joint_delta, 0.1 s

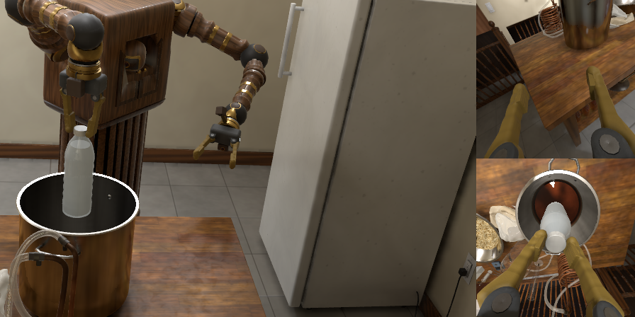R joints 149 50 18 55 129 93 56, 462 -581 413, 0 0 -100, 95 32 0, 28. L joints 71 31 81 99 -22 2 93, 494 -76 171, 32 -91 -26, -94 -33 1, 90. Torso joints 581. Camera 1397 -1579 1076, -43 78 -45, 83 54 14

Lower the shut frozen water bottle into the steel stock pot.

R491541457597488393533491 L503501499502501501501500 T499
